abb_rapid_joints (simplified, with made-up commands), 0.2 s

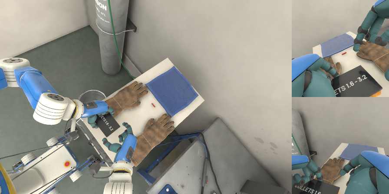R joints 22 66 -13 131 70 -58 67, 497 -145 147, -1 67 -74, 100 2 0, 51, tips 15 2 125, 15 92 126, 6 44 74. L joints 48 22 -43 121 27 -97 80, 496 -73 97, 1 -37 -93, -100 0 -1, 41, tips 16 -9 124, 15 -84 126, 6 -45 63. Torso joints 729. Base. Camera 453 -176 728, 36 11 -92, 75 -63 22
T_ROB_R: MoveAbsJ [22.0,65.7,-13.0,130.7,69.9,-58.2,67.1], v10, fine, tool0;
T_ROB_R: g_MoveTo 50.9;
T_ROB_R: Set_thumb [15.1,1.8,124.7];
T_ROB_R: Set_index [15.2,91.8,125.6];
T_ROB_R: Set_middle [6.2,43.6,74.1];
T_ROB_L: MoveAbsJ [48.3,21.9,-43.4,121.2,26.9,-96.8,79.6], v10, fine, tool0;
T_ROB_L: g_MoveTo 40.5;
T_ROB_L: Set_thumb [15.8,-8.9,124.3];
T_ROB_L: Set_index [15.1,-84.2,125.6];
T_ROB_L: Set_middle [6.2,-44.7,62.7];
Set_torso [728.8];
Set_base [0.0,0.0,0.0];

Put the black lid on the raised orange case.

T_ROB_R: MoveAbsJ [22.0,65.7,-13.1,130.8,69.8,-58.3,67.2], v20, fine, tool0;
T_ROB_R: Set_thumb [15.3,1.1,124.5];
T_ROB_R: Set_index [15.3,91.3,125.6];
T_ROB_R: Set_middle [6.2,43.6,74.5];
T_ROB_L: MoveAbsJ [48.3,21.9,-43.3,121.3,26.9,-96.9,79.6], v10, fine, tool0;
T_ROB_L: g_MoveTo 25.6;
T_ROB_L: Set_thumb [17.0,-26.4,122.5];
T_ROB_L: Set_index [16.3,-67.7,124.4];
T_ROB_L: Set_middle [6.2,-44.7,62.6];
Set_base [-0.2,0.1,0.0];
